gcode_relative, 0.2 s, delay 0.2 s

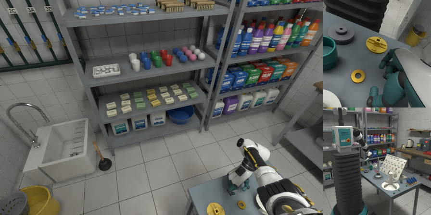R 220 -464 38, -36 0 -93, 1 100 -1, 27, tips 16 18 106, 16 76 108, 6 43 74, -10 40 66, -21 39 60. Base. Head -18 42. Camera 70 -32 845, 71 -23 -67, -31 -95 0

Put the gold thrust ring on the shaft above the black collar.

G91 G1 X-0.1 Y0.3 Z0.0
